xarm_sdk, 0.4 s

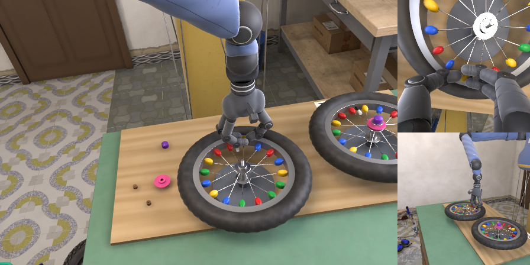R 677 -105 99, 0 0 -100, -3 -100 0, 2, tips 0 -15 158, 15 4 158, -15 15 160. Camera 1359 -313 789, -74 9 -67, 22 97 -11
arm.set_servo_cartesian([676.8, -105.3, 99.4, -180.0, -0.1, -2.0])
arm.set_gripper_position(13)
arm.move_thumb(0.0, -15.4, 158.4)
arm.move_index(15.2, 4.2, 157.9)
arm.move_middle(-15.2, 14.6, 160.4)

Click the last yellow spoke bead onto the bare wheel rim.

arm.set_servo_cartesian([676.9, -105.1, 85.3, -180.0, -0.1, -2.2])
arm.set_gripper_position(0)
arm.move_thumb(0.0, -11.4, 157.5)
arm.move_index(15.2, 3.9, 157.7)
arm.move_middle(-15.2, 7.1, 156.5)
